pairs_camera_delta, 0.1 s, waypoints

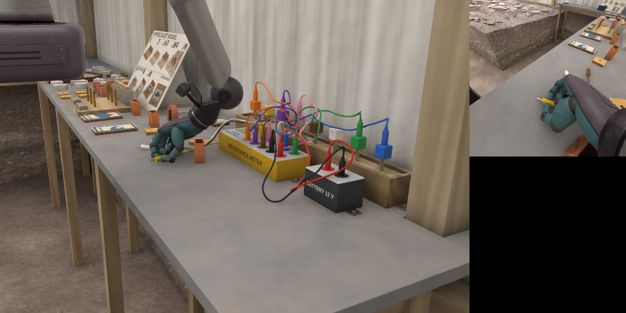R -182 16 1099, -36 93 -7, -71 -22 67, 0, tips 18 36 105, 19 56 107, 6 44 70, -10 40 62, -21 39 56. Base. Camera 352, 1 -95 -31

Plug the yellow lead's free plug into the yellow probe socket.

position x=+0 y=-31 z=-9 rotation rx=+3.4 ry=+1.0 rz=-3.0 grip=+1 thumb thumb_x=+0 thumb_y=+8 thumb_z=-4 index index_x=+1 index_y=-8 index_z=-4 middle middle_x=+0 middle_y=+0 middle_z=-4 ring ring_x=+0 ring_y=+0 ring_z=-3 little little_x=+0 little_y=+1 little_z=-3 | base forward=+0 left=+0 turn_left=+0.0
